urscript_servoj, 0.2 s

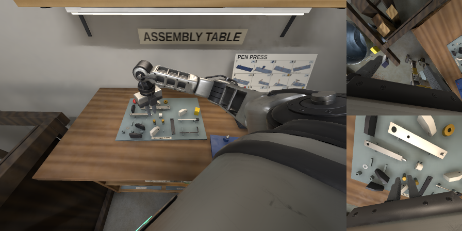R joints 55 37 -55 91 -117 102 44, 476 -208 934, -1 0 -100, -1 -100 0, 18. L joints -26 134 36 81 128 -97 17, 437 362 1250, 0 0 -100, 0 -100 0, 110. Torso joints 474. Base. Head -38 48. Camera 102 -49 1345, 53 -41 -74, -62 -79 0
servoj([0.9632, 0.6511, -0.9651, 1.5959, -2.0353, 1.7738, 0.7646]) # right
rq_move(213) # right
servoj([-0.4615, 2.3322, 0.6328, 1.4121, 2.2263, -1.6923, 0.2948]) # left
rq_move(0) # left
set_torso([0.474])
set_base([0.000, 0.000, 0.0000])
set_head([-0.6650, 0.8374])

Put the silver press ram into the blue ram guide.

servoj([1.0703, 0.5170, -1.0481, 1.3809, -2.0450, 1.7210, 0.3585]) # right
servoj([-0.4622, 2.3319, 0.6329, 1.4111, 2.2270, -1.6927, 0.2940]) # left
set_base([0.000, 0.000, -0.0004])
